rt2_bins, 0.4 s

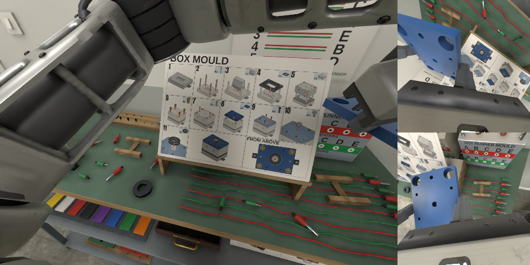R 476 -222 314, 37 37 -85, 59 -80 -9, 0. L 399 -103 313, 59 0 -81, -38 88 -27, 0. Base. Head 24 36. Camera 120 35 444, 73 33 -59, 41 -91 0

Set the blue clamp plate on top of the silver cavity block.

0 128 128 128 128 128 128 255 128 128 128 128 128 128 243 122 128 135 128 128
